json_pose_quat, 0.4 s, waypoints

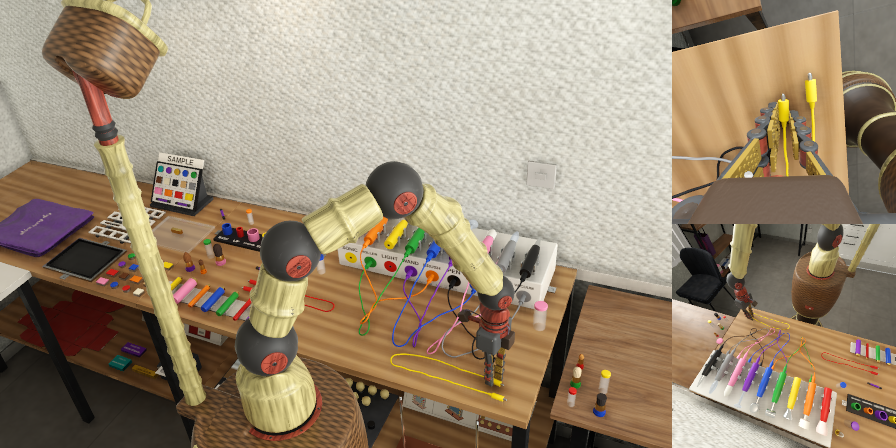R 425 -359 28, -1 1 -100, -99 16 1, 13. Base. Camera -702 -671 1319, 70 44 -57, 46 -88 -11
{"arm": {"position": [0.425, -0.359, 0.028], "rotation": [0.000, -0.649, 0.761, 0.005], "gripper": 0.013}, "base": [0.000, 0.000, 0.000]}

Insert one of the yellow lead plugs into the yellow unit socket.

{"arm": {"position": [0.433, -0.323, 0.180], "rotation": [0.003, -0.725, 0.688, 0.002], "gripper": 0.000}}
